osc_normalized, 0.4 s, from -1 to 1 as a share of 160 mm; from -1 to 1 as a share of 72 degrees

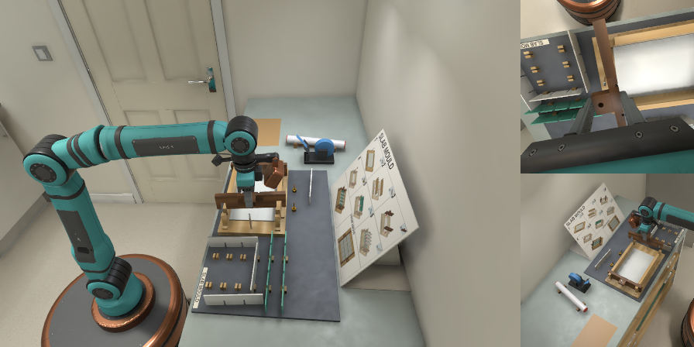R 651 -140 166, 0 0 -100, 22 98 0, 45. Camera 593 -861 845, 10 77 -63, 98 -19 -7

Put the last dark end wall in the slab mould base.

[-0.011, 0.027, -0.076, 0.002, -0.001, -0.024, 0.36]
